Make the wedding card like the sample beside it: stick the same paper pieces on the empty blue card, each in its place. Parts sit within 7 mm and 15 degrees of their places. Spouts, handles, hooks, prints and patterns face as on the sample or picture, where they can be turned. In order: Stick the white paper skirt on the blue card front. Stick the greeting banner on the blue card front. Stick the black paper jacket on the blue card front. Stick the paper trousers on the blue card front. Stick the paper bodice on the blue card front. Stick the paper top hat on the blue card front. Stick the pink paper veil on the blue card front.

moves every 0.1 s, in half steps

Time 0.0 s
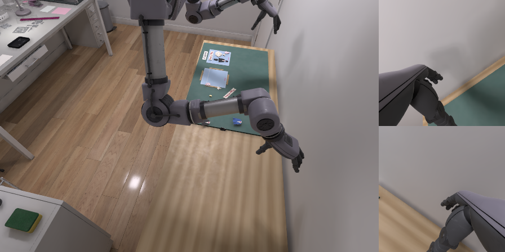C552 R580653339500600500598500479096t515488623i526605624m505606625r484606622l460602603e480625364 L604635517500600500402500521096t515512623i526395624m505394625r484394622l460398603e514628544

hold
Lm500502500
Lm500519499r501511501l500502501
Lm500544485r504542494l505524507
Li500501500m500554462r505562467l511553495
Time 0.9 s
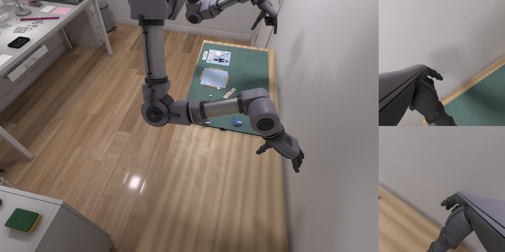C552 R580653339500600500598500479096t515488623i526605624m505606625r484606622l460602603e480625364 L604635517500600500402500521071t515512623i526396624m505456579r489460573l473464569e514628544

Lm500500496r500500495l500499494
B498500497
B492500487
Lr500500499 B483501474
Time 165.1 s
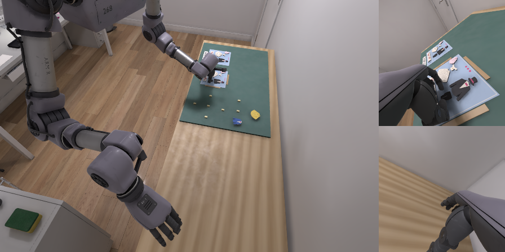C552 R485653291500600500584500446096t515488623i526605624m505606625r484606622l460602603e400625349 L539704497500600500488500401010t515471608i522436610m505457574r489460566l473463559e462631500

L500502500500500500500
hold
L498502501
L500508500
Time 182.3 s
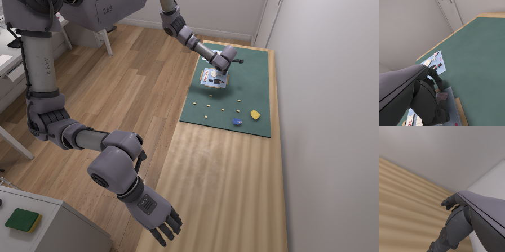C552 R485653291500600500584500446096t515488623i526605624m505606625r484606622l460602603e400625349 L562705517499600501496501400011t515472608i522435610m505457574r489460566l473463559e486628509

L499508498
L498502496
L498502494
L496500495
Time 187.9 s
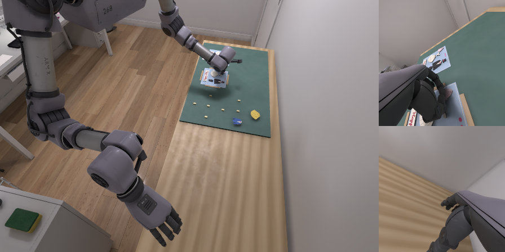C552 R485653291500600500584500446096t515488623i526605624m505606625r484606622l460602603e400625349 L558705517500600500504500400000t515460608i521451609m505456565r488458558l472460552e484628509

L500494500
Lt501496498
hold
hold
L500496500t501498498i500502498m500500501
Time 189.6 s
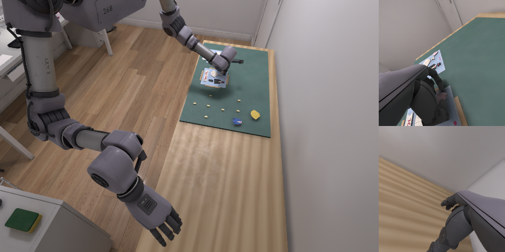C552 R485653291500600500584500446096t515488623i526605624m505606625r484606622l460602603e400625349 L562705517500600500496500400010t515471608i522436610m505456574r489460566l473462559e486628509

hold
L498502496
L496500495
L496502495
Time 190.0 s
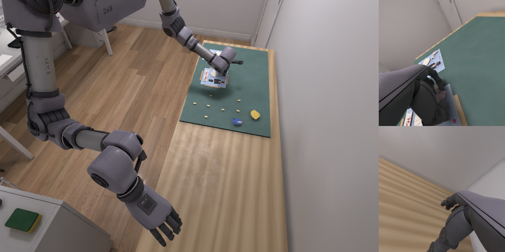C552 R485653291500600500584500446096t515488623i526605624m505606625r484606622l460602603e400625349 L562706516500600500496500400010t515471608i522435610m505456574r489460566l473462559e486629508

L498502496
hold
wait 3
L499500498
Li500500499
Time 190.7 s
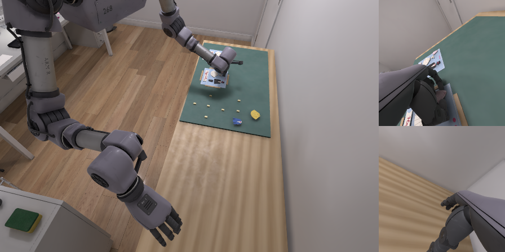C552 R485653291500600500584500446096t515488623i526605624m505606625r484606622l460602603e400625349 L562706516500600500496500400010t515471608i522435610m505456574r489460566l473462559e485629508

hold
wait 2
L501490502
L500480504
L494482501
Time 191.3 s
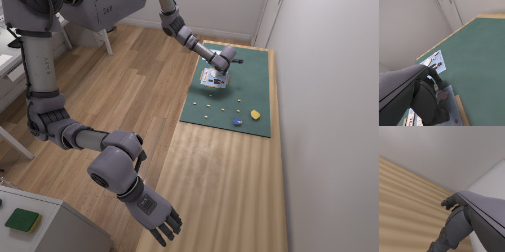C552 R485653291500600500584500446096t515488623i526605624m505606625r484606622l460602603e400625349 L561704516500600500496500400011t515472608i523435609m505456574r489460566l473462559e485628509

L484490494
L466498482
L455502476
L460504478
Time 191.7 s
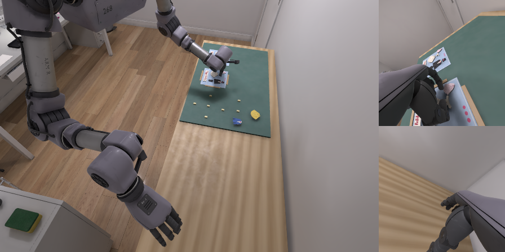C552 R485654291500600500584500446096t515488623i526605624m505606625r484606622l460602603e400625349 L554703513500600500496500400011t515472608i523435609m505456574r489460566l473462559e480629509

L474506485
L489510494
L495514498
L500512500
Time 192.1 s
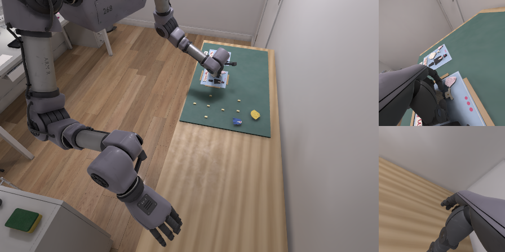C552 R485653291500600500584500446096t515488623i526605624m505606625r484606622l460602603e400625349 L552706511500600500496500400011t515472608i523435609m505456574r489460566l473462559e477629508

hold
L499502503
L495502504
L496500506
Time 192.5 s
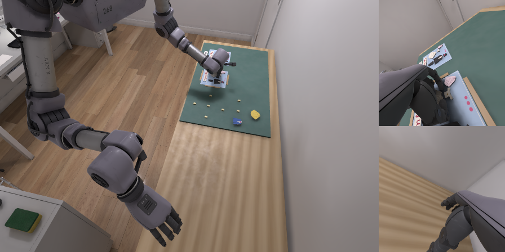C552 R485653291500600500584500446096t515488623i526605624m505606625r484606622l460602603e400625349 L552706512500600500496500400011t515472608i523435609m505456574r489460566l473462559e476629508

L497500503
L499500503
hold
hold
L501490497
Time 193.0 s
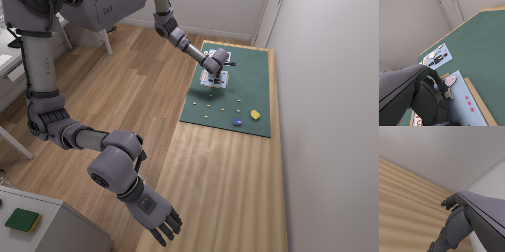C552 R485653291500600500584500446096t515488623i526605624m505606625r484606622l460602603e400625349 L551706512500600500496500400011t515472608i523435609m505456574r489460566l473462559e476629508

L501482497
L496484500500504500500
L485492506500510500500
L460496517500522500500
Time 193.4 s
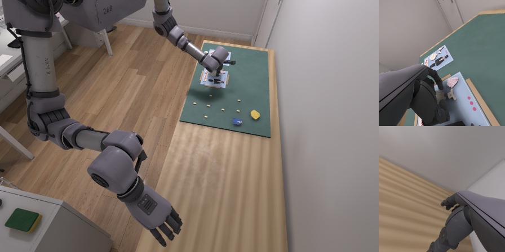C552 R485653291500600500584500446096t515488623i526605624m505606625r484606622l460602603e400625349 L550703512500600500493500400011t515472608i523435609m505456574r489460566l473462559e474629511

L438498527500532500500
L422502531500538500500
L428504529500538500500
L446504521500528500500
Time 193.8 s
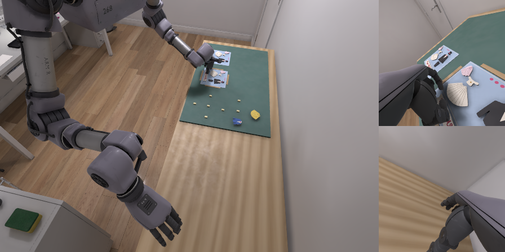C552 R485654291500600500584500446096t515488623i526605624m505606625r484606622l460602603e400625349 L538703517500600500472500404011t515472608i523435609m505456574r489460566l473462559e459622521

L471504513500516500500
L491508504
L498512501498502501500
L500512500
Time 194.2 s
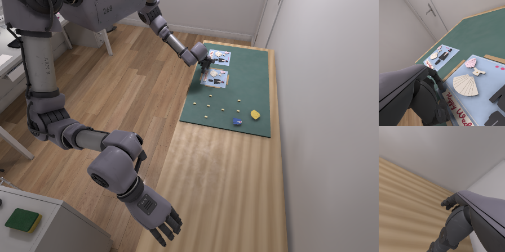C552 R485653291500600500584500446096t515488623i526605624m505606625r484606622l460602603e400625349 L533705520500600500462500408011t515472608i523435609m505456574r489460566l473462559e455620523

L500508500500500500500
L497504497i500500501
L496504495
L496504495t501501501
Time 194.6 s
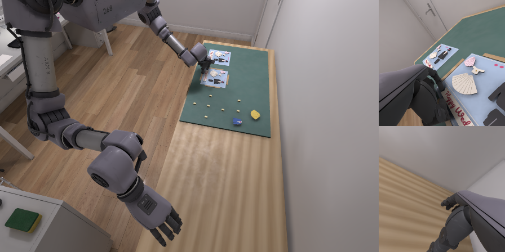C552 R485653291500600500584500446096t515488623i526605624m505606625r484606622l460602603e400625349 L533706519500600500462500408010t515471607i523435610m505456574r489460566l473462559e454621522

Lt500502502
Li500501499
hold
Lt500503503i500502499
Lt500504503
L497502497t500502502i500501499
L497492497t500497501
L498484496
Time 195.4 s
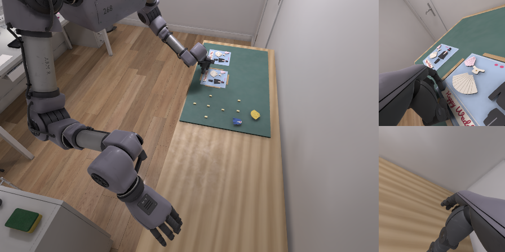C552 R485654291500600500584500446096t515488623i526605624m505606625r484606622l460602603e400625349 L532705519500600500462500408009t516470608i523435609m505456574r489460566l473462559e454620523

L501484493500496500500
L502492484500492500500t500498500i500500501
L504500468500482500500t500498500
L505504456500476500500
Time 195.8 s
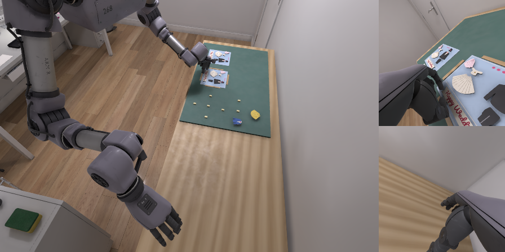C552 R485654291500600500584500446096t515488623i526605624m505606625r484606622l460602603e400625349 L532703517500600500466500406006t516467608i523435610m505456574r489460566l473462559e454622520

L507504460500480500500t500498500
L503504472500486500500
Lt499498500
hold
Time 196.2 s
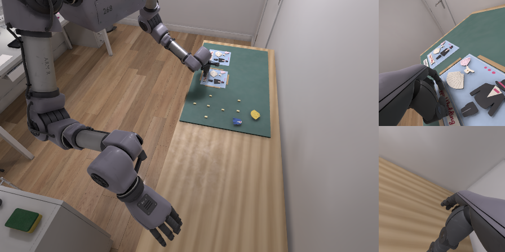C552 R485653291500600500584500446096t515488623i526605624m505606625r484606622l460602603e400625349 L533704510500600500478500402004t516465609i523435610m505456574r489460566l473462559e456626513

Lt500498500
L500502500t500498500
L500504500t500498500
L500506500t500498500
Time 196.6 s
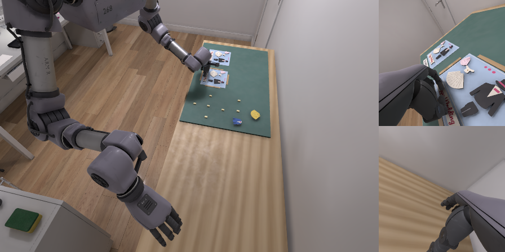C552 R485653291500600500584500446096t515488623i526605624m505606625r484606622l460602603e400625349 L533704510500600500478500402001t515462609i523435610m505456574r489460566l473462559e456626513

L500508500t500498500
L499508498t500498500
L497508499t500498500
Lt500498500
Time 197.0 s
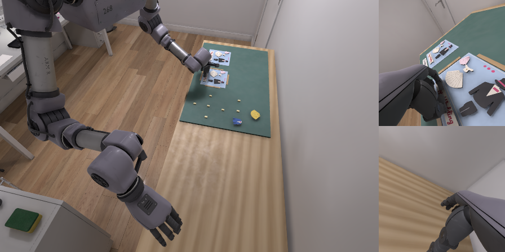C552 R485653291500600500584500446096t515488623i526605624m505606625r484606622l460602603e400625349 L533705510500600500478500402000t515459608i523435609m505456574r489460566l473462559e456626512

L496508502
hold
Lt500498500
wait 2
L496508500t500501500i500502500m500500499
L496510500t501500499i500504499m500500497r500500497l500500497
hold
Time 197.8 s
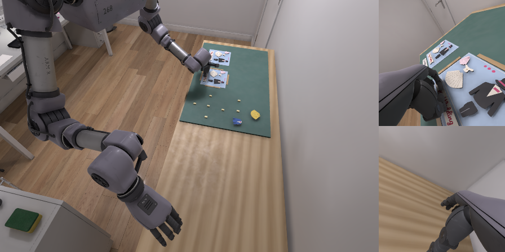C552 R485654291500600500584500446096t515488623i526605624m505606625r484606622l460602603e400625349 L533706510501600500478500402000t516458607i522437608m505456573r489460565l473462559e456626512

Lm500500497r500500497
Lm500500497r500500497l500500498
hold
Lt500500501m500500497r500500497l500500498
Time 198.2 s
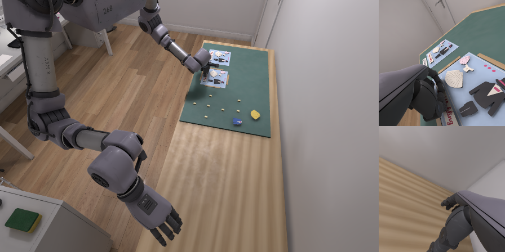C552 R485654291500600500584500446096t515488623i526605624m505606625r484606622l460602603e400625349 L533706510500600500478500402000t516457606i522440607m505456570r489460561l473462556e456626512

hold
Lm500500497r500499498l500499498
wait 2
L497506499m500499498r500499499l500499499
L497504499
L499502498
L499500498
Li500501501r500499500
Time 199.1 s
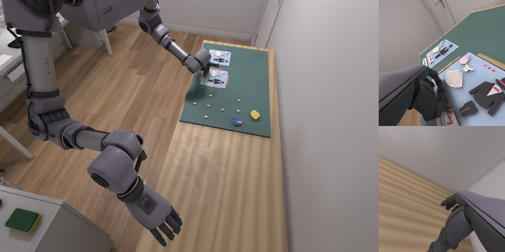C552 R485654291500600500584500446096t515488623i526605624m505606625r484606622l460602603e400625349 L533706510500600500478500402000t516457606i522440607m505455564r488459558l472461552e456626512

L500498500t500499500
hold
Li500501500
L500498500t500499500i500501500
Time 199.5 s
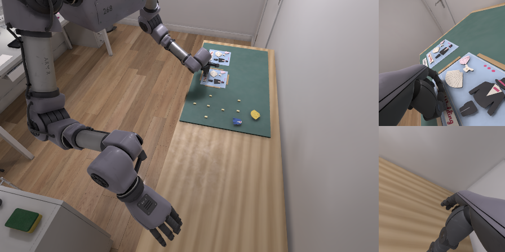C552 R485653291500600500584500446096t515488623i526605624m505606625r484606622l460602603e400625349 L533706510500600500478500402000t516456606i522441608m505455564r488458558l472461552e456626512

Lt499502502i500500501m500501510r500502509l501502507
Lt499501502i500503501
hold
L500498500i500504501
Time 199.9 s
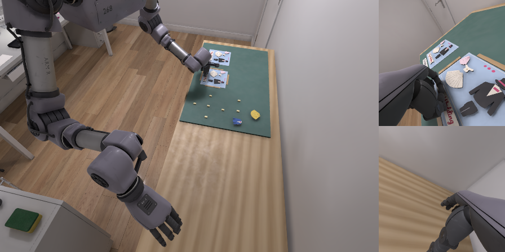C552 R485653291500600500584500446096t515488623i526605624m505606625r484606622l460602603e400625349 L533705510500600500478500402000t516457608i522443609m505456574r489460566l473463559e456626512

L501496497i500504500
L501494497i500505500
L501496497500498500500i500503500
Lt501497498i500502498m500500499r500500499
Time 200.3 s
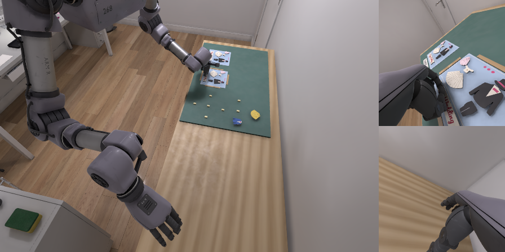C552 R485653291500600500584500446096t515488623i526605624m505606625r484606622l460602603e400625349 L533704509500600500479500402000t515458609i521447610m505456574r489460566l473463559e456626512

Li500502498m500500497r500500497l500499498
Ll500500498
Lm500500497r500500497l500500497
Lm500500497r500500497l500500498
Ll500499498
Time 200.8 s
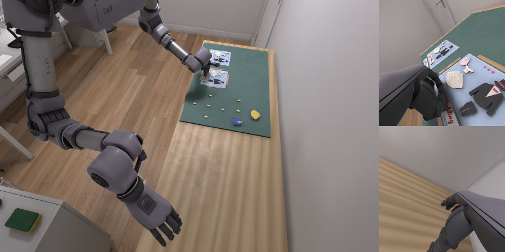C552 R485653291500600500584500446096t515488623i526605624m505606625r484606622l460602603e400625349 L533704509500600500479500402000t516457608i521447609m505456570r489459562l473462556e456626512

L500502500
L500506500r500499499
L498508501
L497508499
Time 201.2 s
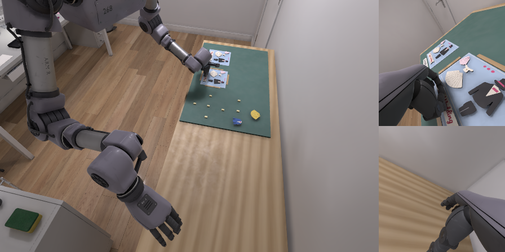C552 R485653291500600500584500446096t515488623i526605624m505606625r484606622l460602603e400625349 L533705509500600500479500402000t516457608i521447609m505456569r488459560l473462555e457626512

L498506501t500498499
L497506499t501496498i500504498m500500499
Lm500500498r500500499l500499498
L497506499m500500497r500500498
Lr500499498l500499498
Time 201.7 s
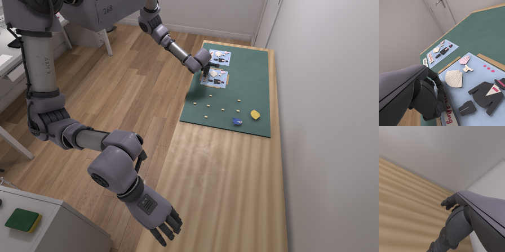C552 R485654291500600500584500446096t515488623i526605624m505606625r484606622l460602603e400625349 L533706509500600500479500402000t515457607i521447609m505456567r488459560l473461554e456627511

Lr500499498
Lm500499499
hold
hold
L496510500
L496512500
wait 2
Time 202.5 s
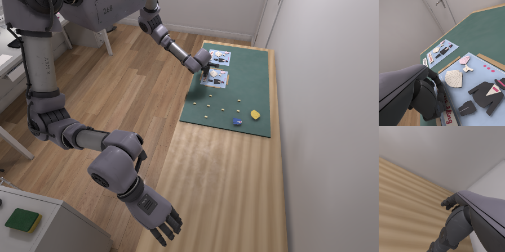C552 R485654291500600500584500446096t515488623i526605624m505606625r484606622l460602603e400625349 L533706509501600500479500402000t515456607i521447608m505455565r488458557l472460553e456627511

Lt501496500
hold
hold
hold
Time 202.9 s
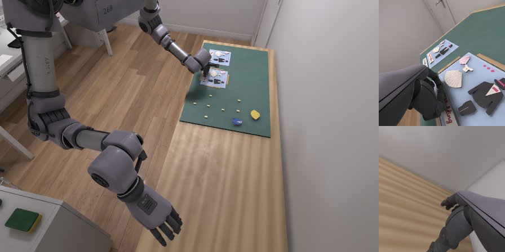C552 R485654291500600500584500446096t515488623i526605624m505606625r484606622l460602603e400625349 L533706509501600500479500402000t515456607i521447608m505455565r488458557l472460553e456627511

hold
L496508500
L496506500
L498504501
L498504501
L498502501
hold
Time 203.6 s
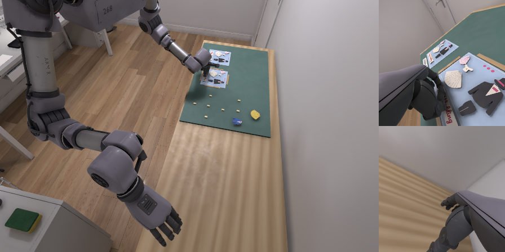C552 R485653291500600500584500446096t515488623i526605624m505606625r484606622l460602603e400625349 L533705509500600500479500402000t515456608i521447609m505455565r488458557l472460553e456627511

L498500501
hold
L500500500
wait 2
L500498500
L500496500
L500496500
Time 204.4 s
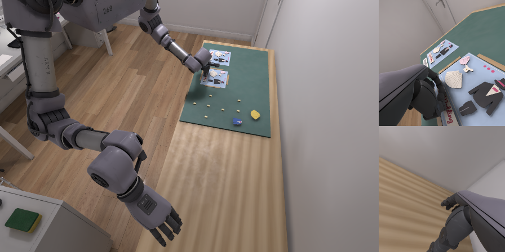C552 R485653291500600500584500446096t515488623i526605624m505606625r484606622l460602603e400625349 L533705509500600500479500402000t515456608i521447609m505455565r488458557l472460553e456626512

Lt501498499i500502499
L500498500m500501501r500501501l500501501
Lt501499499m500501502r500501502
Li500502499m500501502l500501501
